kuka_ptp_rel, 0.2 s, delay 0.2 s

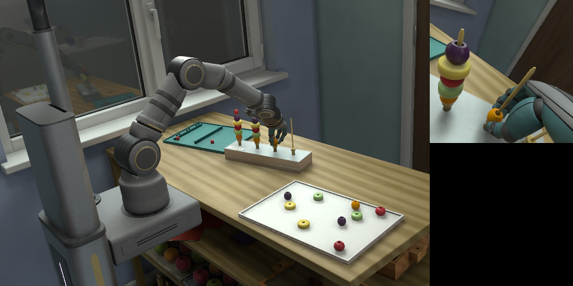R joints 2 39 -3 90 58 25 -51, 612 47 86, -2 31 -95, 100 9 0, 15, tips 13 25 104, 21 54 105, 5 52 105. Torso joints 528. Base. Camera -477 -1148 746, 53 76 -37, 79 -61 -12

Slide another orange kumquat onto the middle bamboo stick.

PTP_REL {A1 -0.65, A2 -1.16, A3 -1.02, A4 -0.02, A5 -1.13, A6 1.08, A7 1.63}
GRIP(19.6)
SET_thumb({thumb_x 0.0, thumb_y -1.5, thumb_z 0.2})
SET_index({index_x 0.1, index_y 1.0, index_z 0.0})
SET_middle({middle_x 0.0, middle_y 1.6, middle_z 0.1})
